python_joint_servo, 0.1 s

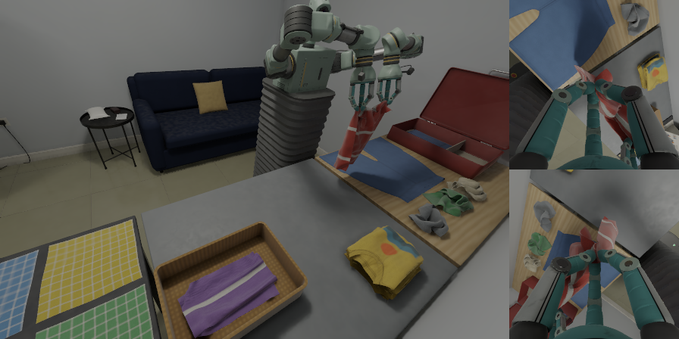R joints 126 27 -105 112 -107 93 54, 485 -86 1201, 34 1 -94, -94 -2 -34, 2, tips 0 -6 148, 7 8 148, -9 6 148. L joints 113 30 -88 114 -123 113 48, 482 104 1201, 34 1 -94, 94 2 34, 0, tips 0 10 148, 4 -5 147, -6 -5 148. Torso joints 436. Base. Camera 971 -914 1492, -65 45 -61, 51 85 8
right.servo_j([2.193, 0.464, -1.829, 1.957, -1.871, 1.616, 0.942])
right.gripper.move(0.002)
right.move_thumb(0.000, -0.006, 0.148)
right.move_index(0.007, 0.008, 0.148)
right.move_middle(-0.009, 0.006, 0.148)
left.servo_j([1.979, 0.531, -1.541, 1.988, -2.147, 1.966, 0.830])
left.gripper.move(0.000)
left.move_thumb(0.000, 0.010, 0.148)
left.move_index(0.004, -0.005, 0.147)
left.move_middle(-0.006, -0.005, 0.148)
torso.move(0.436)
base.move(0.000, 0.000, 0.000)

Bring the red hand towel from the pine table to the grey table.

right.servo_j([2.193, 0.463, -1.829, 1.956, -1.871, 1.616, 0.941])
right.gripper.move(0.048)
right.move_thumb(0.000, 0.027, 0.123)
right.move_index(-0.031, -0.018, 0.110)
right.move_middle(0.029, -0.017, 0.111)
left.servo_j([1.979, 0.533, -1.541, 1.989, -2.147, 1.966, 0.830])
left.gripper.move(0.047)
left.move_thumb(0.000, -0.023, 0.124)
left.move_index(-0.030, 0.018, 0.111)
left.move_middle(0.032, 0.018, 0.109)
base.move(-0.001, -0.059, 0.002)
